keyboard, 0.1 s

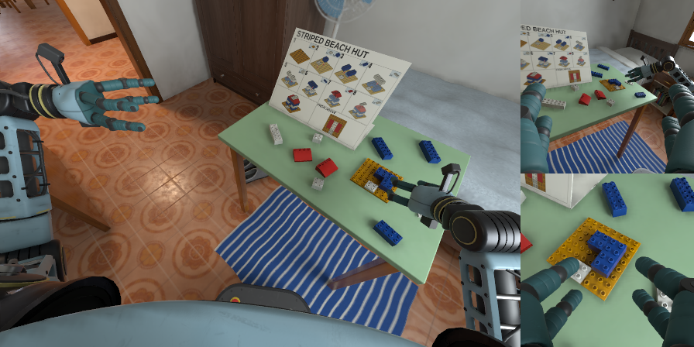R 397 450 271, 14 65 75, 98 0 -18, 52, tips 19 -34 131, 19 34 131, -19 34 131, -19 -34 131. L -233 231 337, 98 13 17, 19 -21 -96, 112, tips 19 66 131, 19 -66 131, -19 -66 131, -19 66 131. Base. Camera 1260, 0 81 58, 100 0 0

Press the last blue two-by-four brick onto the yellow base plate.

R> a3 s9 q4
